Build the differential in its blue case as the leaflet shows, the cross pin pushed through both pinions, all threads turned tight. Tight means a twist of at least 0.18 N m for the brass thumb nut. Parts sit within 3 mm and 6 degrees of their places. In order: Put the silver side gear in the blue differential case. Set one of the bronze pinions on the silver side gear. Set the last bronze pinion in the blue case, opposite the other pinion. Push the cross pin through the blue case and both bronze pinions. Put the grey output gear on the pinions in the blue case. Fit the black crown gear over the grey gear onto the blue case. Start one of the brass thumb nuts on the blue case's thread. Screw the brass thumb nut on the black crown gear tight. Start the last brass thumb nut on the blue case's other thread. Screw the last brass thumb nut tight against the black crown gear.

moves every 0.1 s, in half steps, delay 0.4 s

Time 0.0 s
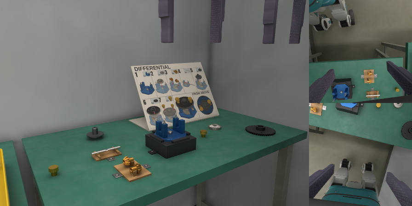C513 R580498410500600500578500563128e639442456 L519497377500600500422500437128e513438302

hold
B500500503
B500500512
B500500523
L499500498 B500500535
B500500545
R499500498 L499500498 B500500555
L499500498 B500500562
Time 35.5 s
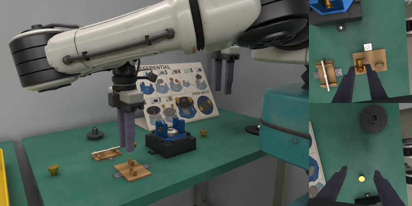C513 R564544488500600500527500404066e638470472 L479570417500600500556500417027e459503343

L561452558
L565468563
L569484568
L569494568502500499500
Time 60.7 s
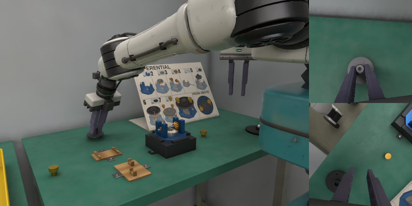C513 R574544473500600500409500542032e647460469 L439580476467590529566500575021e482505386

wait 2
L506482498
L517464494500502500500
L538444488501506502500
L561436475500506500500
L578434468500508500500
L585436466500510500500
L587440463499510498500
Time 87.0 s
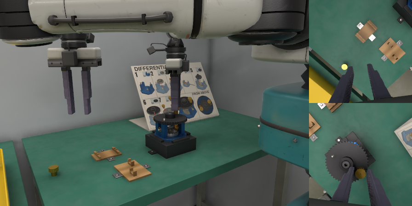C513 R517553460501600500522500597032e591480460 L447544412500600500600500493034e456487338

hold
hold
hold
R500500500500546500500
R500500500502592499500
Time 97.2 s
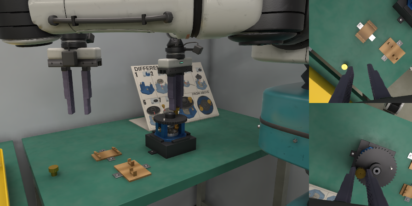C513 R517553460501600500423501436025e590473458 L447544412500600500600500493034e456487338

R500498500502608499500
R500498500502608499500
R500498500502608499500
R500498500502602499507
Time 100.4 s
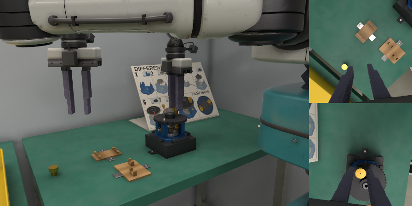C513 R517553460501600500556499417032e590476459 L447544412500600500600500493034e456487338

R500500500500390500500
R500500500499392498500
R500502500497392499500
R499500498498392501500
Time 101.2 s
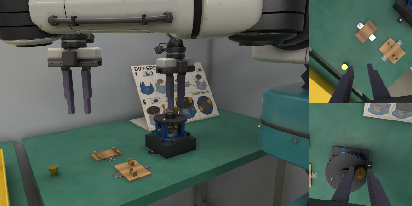C513 R517553460501600500579499562032e591480460 L447544412500600500600500493034e456487338

hold
R500500500500500500497
hold
hold
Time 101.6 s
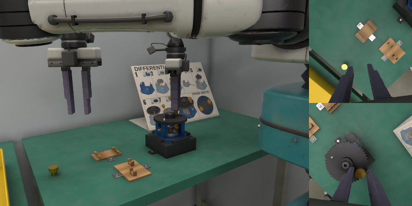C513 R517553460501600500522500597032e591480460 L447544412500600500600500493034e456487338

hold
R500500500500502500497
hold
R500500500500500500497
hold
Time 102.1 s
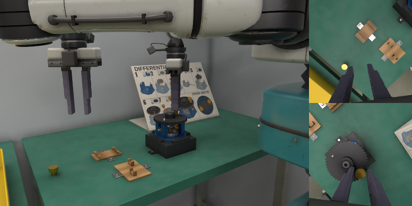C513 R517553460501600500521500598029e591480460 L447544412500600500600500493034e456487338

hold
hold
R500500500500546500500
R500500500500590500500
R500500500502606499500
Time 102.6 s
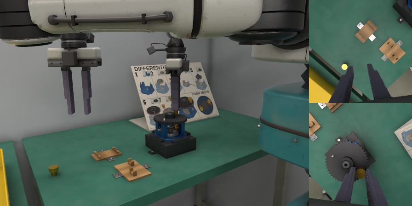C513 R517553460501600500521500598025e591480460 L447544412500600500600500493034e456487338

R500500500502608499500
R500500500500610500500e499488498
R500500500500610500500
R500500500502608499500
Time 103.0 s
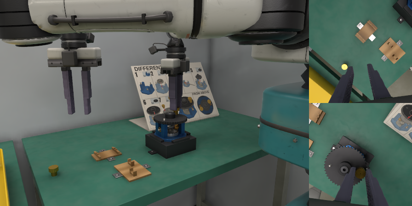C513 R517553460501600500560500580025e591480460 L447544412500600500600500493034e456487338

R500500500502608499500
R500500500502608499500
R500498500502608499500
R500498500501608502500
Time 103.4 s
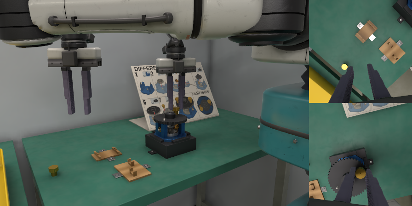C513 R517553460501600500599499510025e591478459 L447544412500600500600500493034e456487338

R500498500501610502500
R500498500502610499500
R500498500502608499500
R500498500502608499500
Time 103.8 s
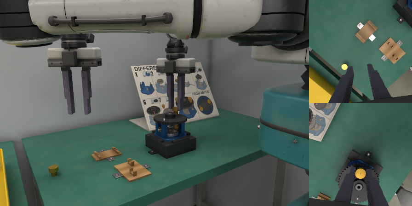C513 R517553460502600500576499435025e590477459 L447544412500600500600500493034e456487338

R500498500503608501500
R500498500503608501500e497484497
R500498500500608500500
R500498500500610500500
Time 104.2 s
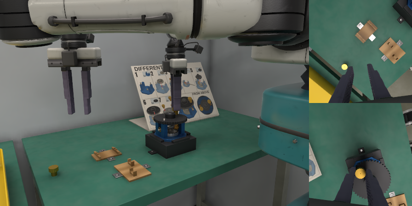C513 R517553460501600500504500400025e590476459 L447544412500600500600500493034e456487338

R500498500502610499500
R500498500502608499500
R500498500502608499500
R500498500502608499500
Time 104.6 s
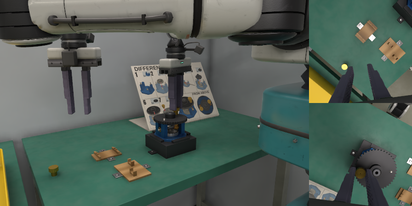C513 R517553460501600499430500428025e590473458 L447544412500600500600500493034e456487338

R500498500502608499500e495482491
R500498500502608499500
R500498500502608499500
R500498500502610499500
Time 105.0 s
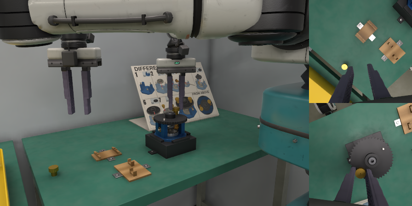C513 R517553460501600500400501502025e590471457 L447544412500600500600500493034e456487338

R500498500502602499507
R500498500500564500500
hold
hold
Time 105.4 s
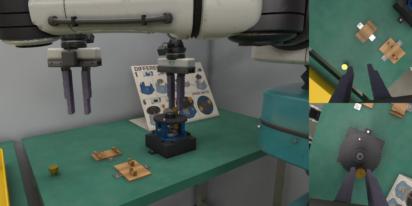C513 R517553460501600500433501574025e589468456 L447544412500600500600500493034e456487338

R500502500500492500500
R500502500500454500500
R502500499500414500500
R502500499500396500500
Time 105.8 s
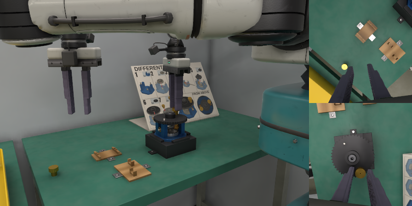C513 R517553460501600500466501594032e588466455 L447544412500600500600500493034e456487338

R500500500498392501500
R500502500498390501500
R500500500500392500500
R500500500500392500500
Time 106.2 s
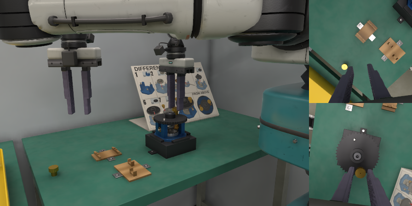C513 R517553460501600500430501571032e589468456 L447544412500600500600500493034e456487338

R500500500500392500500
R500500500498392501500
R500500500497392499500
R500500500500392500500e498504501
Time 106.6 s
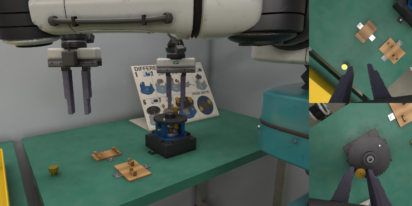C513 R517553460501600500400501497032e590471457 L447544412500600500600500493034e456487338

R499500498500390500500
R500500500498390501500
R501500502498392501500
R501500502498392501500
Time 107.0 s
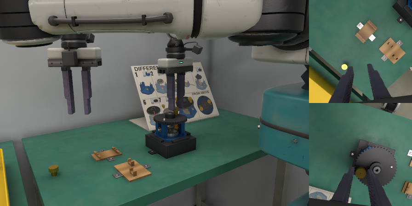C513 R517553460501600500433501426032e590474458 L447544412500600500600500493034e456487338

R500500500498392501500
R500500500500392500500
R500500500500392500500
R500500500499392498500
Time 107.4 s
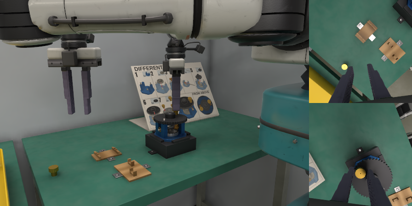C513 R517553460501600500509500400032e590475459 L447544412500600500600500493034e456487338

R498500501497392499500
R500500500498390501500
R500500500498392501500
R500500500500392500500
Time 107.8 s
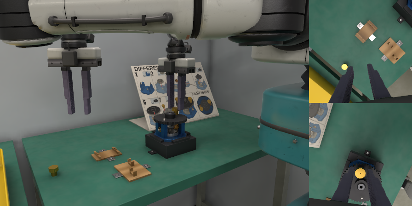C513 R517553460501600500579499438032e591477459 L447544412500600500600500493034e456487338

R499502498500392500500e497498499
R500502500498392501500
R500500500498392501500
R500500500500392500500
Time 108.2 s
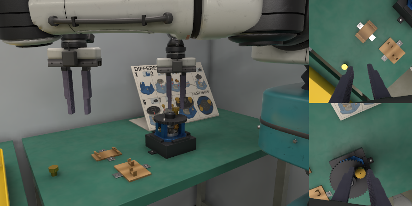C513 R517553460501600500599499515032e591479460 L447544412500600500600500493034e456487338

R500500500500398500500
R500500500500436500500
R500500500500478500500
hold
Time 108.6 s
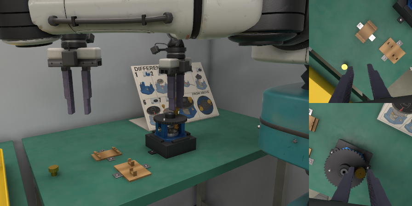C513 R517553460501600500556500583032e591479460 L447544412500600500600500493034e456487338

R500500500500500500497
hold
hold
hold
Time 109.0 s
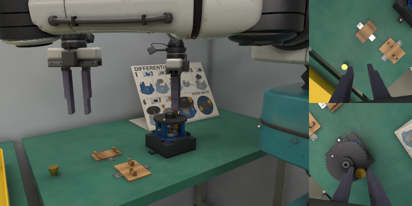C513 R517553460501600500521500598032e591480460 L447544412500600500600500493034e456487338

R500498500500500500497
hold
R500500500500500500497
hold
hold
